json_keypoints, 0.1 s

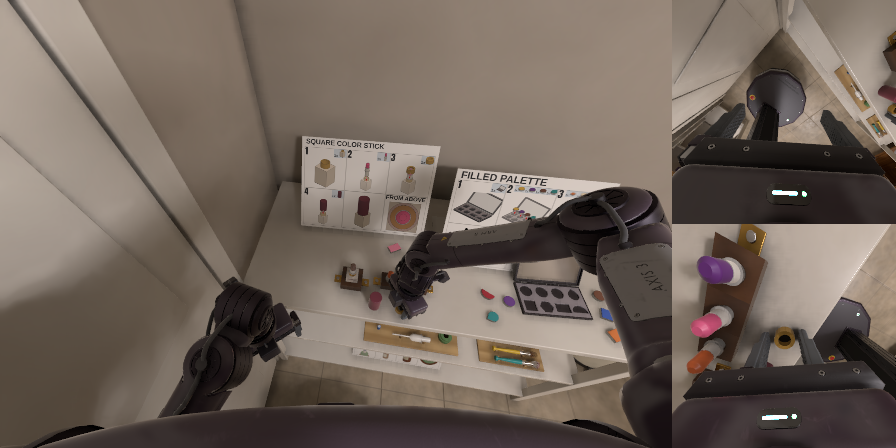R 429 -187 845, 0 0 -100, -93 -36 0, 40. L 284 131 1014, 0 0 -100, 53 -85 0, 110. Base. Camera 129 -1 1634, 61 -1 -80, -1 -100 0
{"right": {"points": [429.1, -187.1, 965.1, 457.1, -176.3, 845.1, 400.8, -198.0, 845.1]}, "left": {"points": [284.7, 131.5, 1134.4, 318.9, 75.9, 1014.6, 250.1, 186.2, 1014.2]}, "base": [0.0, 0.0, 0.000]}

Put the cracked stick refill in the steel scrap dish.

{"right": {"points": [429.0, -187.1, 968.2, 457.1, -176.4, 848.2, 400.8, -198.1, 848.3]}, "left": {"points": [284.6, 131.7, 1134.4, 318.8, 75.9, 1014.6, 250.0, 186.2, 1014.2]}, "base": [0.2, 0.1, 0.000]}
